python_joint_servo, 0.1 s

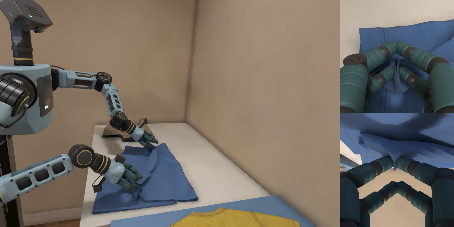R joints -29 34 2 137 -163 49 107, 448 -254 59, 81 14 -58, -17 99 0, 0, tips 19 -11 128, 19 5 127, -19 5 126, -19 -5 126. L joints 88 28 -120 104 -164 60 16, 578 67 53, 81 -10 -58, -13 -99 0, 0, tips 19 3 130, 19 -5 132, -19 -9 129, -19 7 129. Torso joints 649. Base. Camera 345 -907 492, 30 92 -26, 96 -29 7
right.servo_j([-0.508, 0.589, 0.043, 2.394, -2.851, 0.858, 1.875])
right.gripper.move(0.000)
right.move_thumb(0.019, -0.011, 0.128)
right.move_index(0.019, 0.005, 0.127)
right.move_middle(-0.019, 0.005, 0.126)
right.move_ring(-0.019, -0.005, 0.126)
left.servo_j([1.535, 0.492, -2.090, 1.822, -2.863, 1.046, 0.285])
left.gripper.move(0.000)
left.move_thumb(0.019, 0.003, 0.130)
left.move_index(0.019, -0.005, 0.132)
left.move_middle(-0.019, -0.009, 0.129)
left.move_ring(-0.019, 0.007, 0.129)
torso.move(0.649)
base.move(0.000, 0.000, 0.000)

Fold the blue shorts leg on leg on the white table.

right.servo_j([-0.596, 0.513, 0.082, 2.432, -2.862, 0.811, 1.802])
right.move_thumb(0.019, 0.015, 0.113)
right.move_index(0.019, -0.028, 0.100)
right.move_middle(-0.019, -0.027, 0.101)
right.move_ring(-0.019, 0.027, 0.101)
left.servo_j([1.565, 0.493, -2.129, 1.865, -2.863, 1.056, 0.321])
left.move_thumb(0.019, -0.027, 0.107)
left.move_index(0.019, 0.039, 0.090)
left.move_middle(-0.019, 0.029, 0.097)
left.move_ring(-0.019, -0.031, 0.096)
